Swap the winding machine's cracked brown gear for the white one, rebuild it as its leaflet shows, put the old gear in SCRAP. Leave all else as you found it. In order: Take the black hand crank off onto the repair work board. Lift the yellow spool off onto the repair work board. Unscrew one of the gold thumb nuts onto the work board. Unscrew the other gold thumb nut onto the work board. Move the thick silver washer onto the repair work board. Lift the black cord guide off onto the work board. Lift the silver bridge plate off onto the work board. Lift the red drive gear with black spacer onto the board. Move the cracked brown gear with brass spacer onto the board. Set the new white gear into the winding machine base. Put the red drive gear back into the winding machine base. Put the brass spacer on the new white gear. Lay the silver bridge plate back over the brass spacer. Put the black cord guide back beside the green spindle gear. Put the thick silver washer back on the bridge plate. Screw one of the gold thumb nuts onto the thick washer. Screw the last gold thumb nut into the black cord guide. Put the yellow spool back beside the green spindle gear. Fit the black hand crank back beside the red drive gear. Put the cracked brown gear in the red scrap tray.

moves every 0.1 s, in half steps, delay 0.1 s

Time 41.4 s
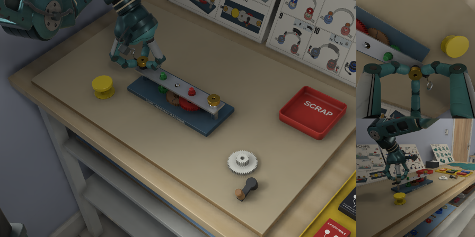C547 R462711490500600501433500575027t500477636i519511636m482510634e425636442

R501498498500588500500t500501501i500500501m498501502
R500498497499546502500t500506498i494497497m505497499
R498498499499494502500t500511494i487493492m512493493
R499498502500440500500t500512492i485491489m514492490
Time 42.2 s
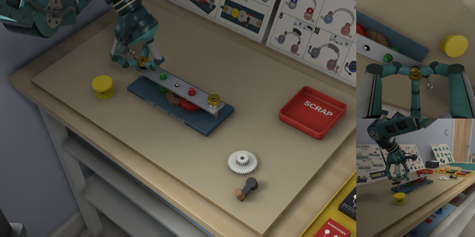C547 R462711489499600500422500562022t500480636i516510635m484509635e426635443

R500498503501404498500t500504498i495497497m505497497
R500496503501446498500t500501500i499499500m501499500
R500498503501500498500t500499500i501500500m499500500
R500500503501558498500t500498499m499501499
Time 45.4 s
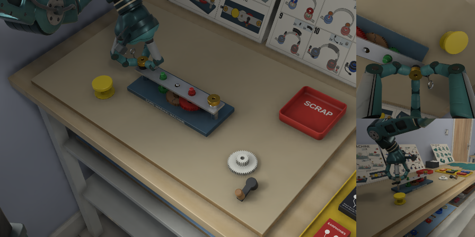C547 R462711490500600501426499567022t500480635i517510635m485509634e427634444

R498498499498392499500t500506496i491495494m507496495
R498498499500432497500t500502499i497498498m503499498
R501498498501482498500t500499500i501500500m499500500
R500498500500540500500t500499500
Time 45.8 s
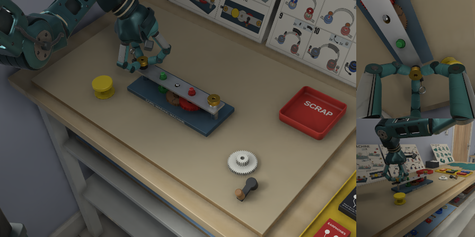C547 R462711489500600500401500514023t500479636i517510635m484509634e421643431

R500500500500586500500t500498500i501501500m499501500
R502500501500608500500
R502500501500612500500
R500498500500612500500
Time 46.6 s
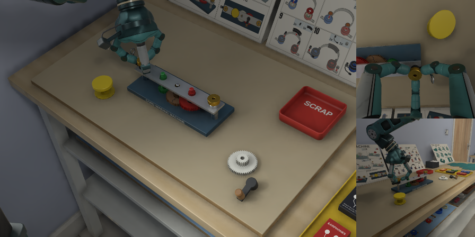C547 R462711490500600500477500597024t500479636i517510636m483510636e433625452

R500498500500412500500t500508496i491495494m510494493
R500496500500392500500t500506497i493496496m507496496
R500498500498388499500
R500498500501388498500i494496496
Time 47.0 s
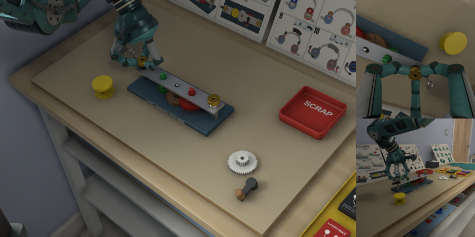C547 R462711490499600500425500566021t500480636i516509635m485509635e427634444

R500498500501396498500t500505497i494497496m506497496
R503498500501434498500t500504497i496498497m504498497
R502498501498474499500t500503498i498499498m503498498
Rt500502499i498499499m502499499
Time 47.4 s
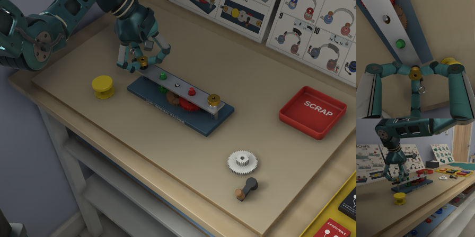C547 R462711489500600500401500513022t500480636i517510635m484509635e421643431

hold
Rt500502499i498499499
R502500501502502501500t500501499i499499499m501500499
R502500501502510501500t500499500i500500499m499500500
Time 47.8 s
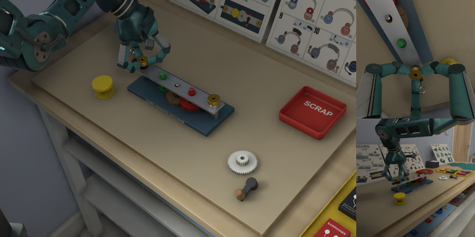C547 R462710489501600500401501512023t500479636i518510636m484509636e421644431

R500500500502548501500i501500500
R500500500500588500500t500498500i501501500m498501500
R500500500499608502500t500498500
R500500500499612502500
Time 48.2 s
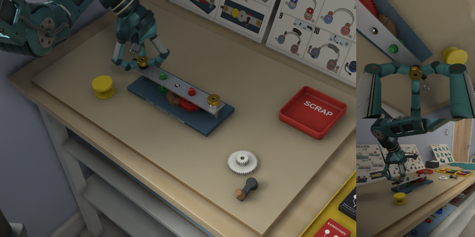C547 R462710490501600501414500551027t500477636i519511636m482510636e423640436

R501500498499612502500
R501498498500604500500t500503500i498499500m501499500
R500496497498566499500t500503499i498499499m502499499
R500498497499518502500t500507497i492496496m508496496
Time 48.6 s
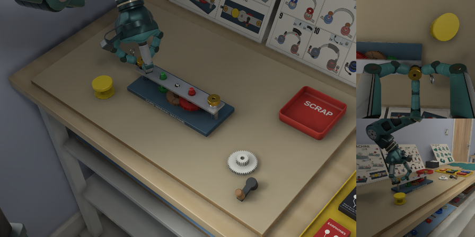C547 R462711490501600501473500596027t500477637i519511636m482510636e431627450

R500500500499458502500t500511493i487492491m513492491
R499500502500414500500t500513492i484491488m516491488
R497498500500392500500t500511493i486492490m513492490
R497498500500388500500t500509495i488493492m511493492
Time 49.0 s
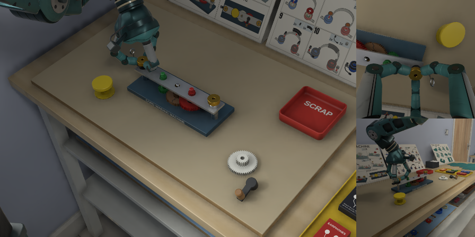C547 R462711490500600500441500580021t500480635i517510635m484509635e429631447

R497498500498386499500t500507496i490494494m510494494
R498498499500394497500t500505497i493496496m507496496
R500498500501432498500t500502499i497498499m503499499
R500498500500482500500t500500499i500500499m500500499
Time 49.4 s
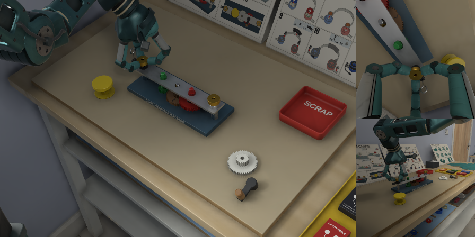C547 R462710489500600500402500517022t500480636i517510635m484509635e422642433

R500500500500540500500t500499499i501500499m499500499
R499500502500586500500t500498499i501501499m499501499
R499500502501608498500
R502498501500612500500
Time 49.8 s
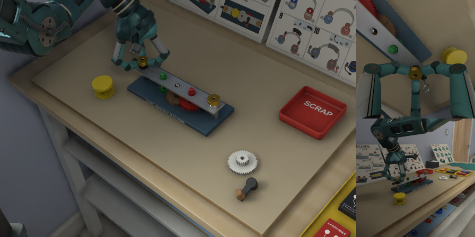C547 R462710490500600500414500551026t500477635i519511635m483510635e423640436

R501500498500612500500
R501498498500604500500t500500502i499500502m500500502
R500498497499566502500t500503500i498499500m502499500
R501496498499518502500t500509496i491495494m509495494
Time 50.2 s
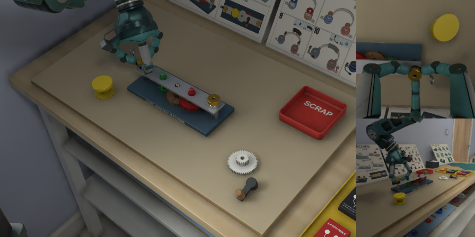C547 R462711490501600501473500596027t500477636i518511636m482510636e431628450

R500500500500458500500t500514492i484491488m516491488
R499500502500414500500t500510494i487492491m513492491
R500498500500392500500t500509495i489494493m511494493
R500496500500388500500
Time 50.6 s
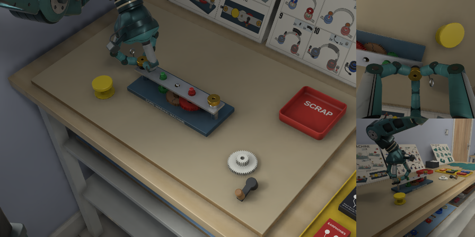C547 R462711489500600500440500580021t500480635i516509634m485509634e429631447

R500498500501388498500t500508496i490494494m509495494
R502498501500394497500t500505497i493496496m507496496
R502498501500434497500t500502499i497498499m502499499
R502498501500484500500t500499500i500500499m500500499
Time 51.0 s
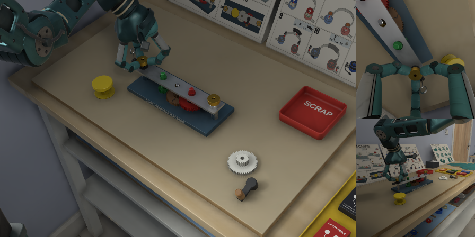C547 R462711489500600500401500517022t500480636i517510635m484509635e421642433

R502500501502542501500i501500499m499500499
R502500501502586501500t500498499i501501499m499501499
R502500501500608500500
R500500500500614500500
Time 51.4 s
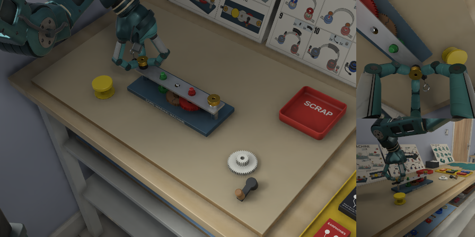C547 R462710490500600501414500551026t500478636i519511635m483510635e423640436

R500500497499614502500
R498498496499606502500t500500501i501501501m500500502
R500498497497566500500t500505499i495497498m505497498
R500498497497518500500t500511495i488493493m511493493
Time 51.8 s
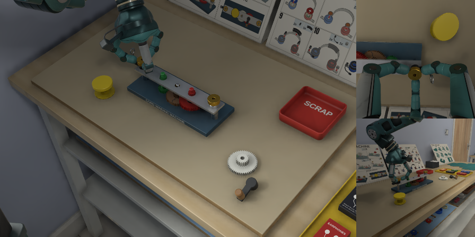C547 R462710490501600501473499596027t500477636i519511635m482510636e431627450

R498500499499458502500t500512493i486492490m514492490
R497498500499414502500t500508496i491495494m509495494
R497498500500392500500
R498498499500388500500i490494494
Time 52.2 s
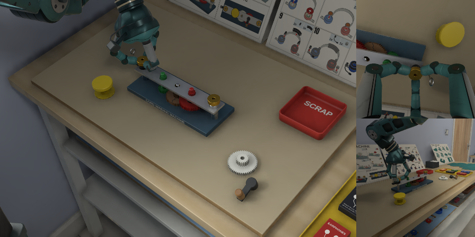C547 R462711490500600500441500581022t500480635i517510635m485509635e429631447

R498498499500386500500t500508495
R498498499500394497500t500506496i493496495m507496495
R501498498500432497500t500502499i497498498m503499498
R501498498501482498500t500499500i501500500m499500500
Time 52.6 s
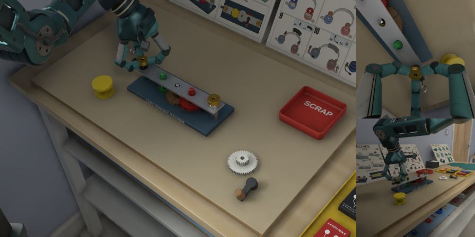C547 R462710490500600500402500517022t500480635i517510635m484509635e422642433

R500500500501540498500t500499500i501501500
R500500500500586500500t500498500i502501500m499501500
R500500500500608500500
R500500500500612500500
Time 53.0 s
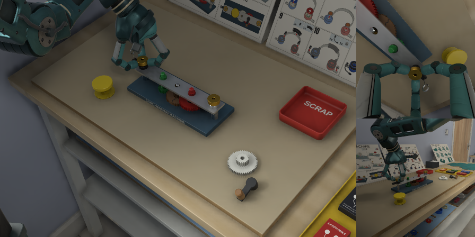C547 R462710489500600500414500551026t500477636i519511635m483510635e423640436

R502498501500612500500
R501498498500604500500t500503500i499499501m500500501
R503498497499568502500t500504499i498499499m503499499
R501498498499518502500t500509495i491495494m509495494
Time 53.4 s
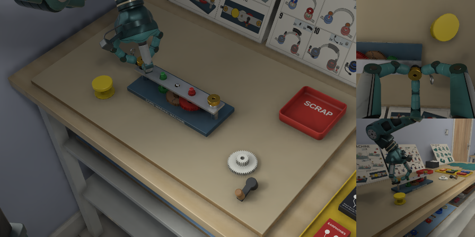C547 R462711489501600500473500596026t500478636i519511636m482510636e431627450

R499498502500458500500t500512493i486492490m515492490
R499498502500412500500t500510494m513493491
R499496502500392500500t500511494i487493492m513493492
R499496502500388500500t500510494i488493493
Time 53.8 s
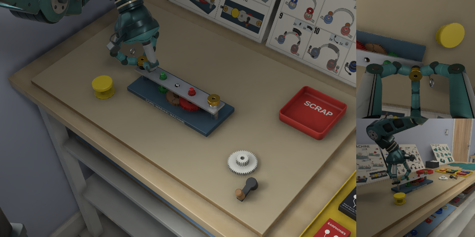C547 R462711489499600500440500580021t500480635i517510634m485509634e429631447

R499498502501386498500t500509495i490494494m511494493
R499498502501394498500t500507496i492495495m509495495
R499496502500432497500t500505497i494496496m506496496
Rt500504497i496497497m505497497
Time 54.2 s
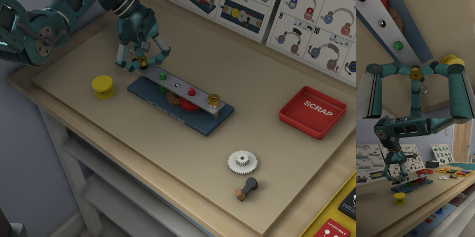C547 R462710489500600500402500517022t500480636i517510635m484509635e422642433

R500498503501494498500t500503498i497498498m504498498
Rt500502499i498499499m502499499
hold
Rt500502499i498499499m501499499
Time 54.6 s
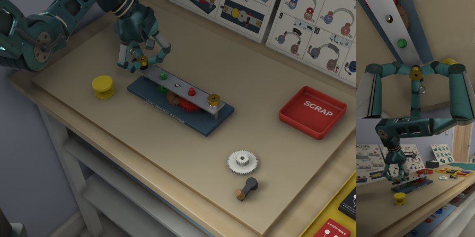C547 R462710489501600500401501512023t500480636i518510636m484509636e421644431

R500500500500502500500t500501499i499500499m501500499
R500500500500510500500t500500499i500500499m500500499
R499500502500546500500t500499500i501501500m499500500
R499500502502586501500t500498500i502501500m499501500
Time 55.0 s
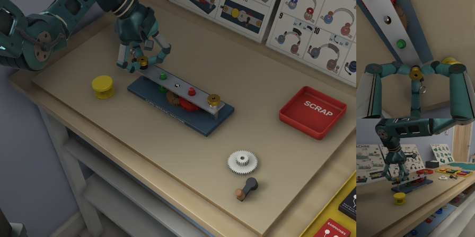C547 R462710489500600500402500518025t500479636i519511636m483510636e421643431

R502500501500608500500t500498500m498501500
R501500498499612502500
R501498498499610502500i499500500
R501498498500604500500t500501500i498499501m501499501
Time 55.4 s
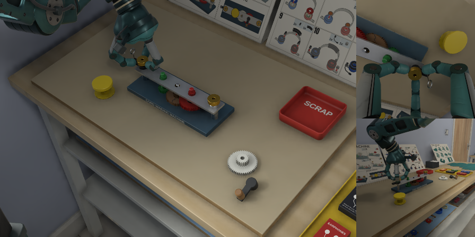C547 R462711490500600501441500581029t500476637i520512636m481511636e426634444

R501498498498566499500t500503499i499499499m502499499
R501498498499518502500t500507497i493496496m507496496
R500500500499458502500t500501499i498499499m502499499
R499500502500414500500t500504497i494496497m507496496
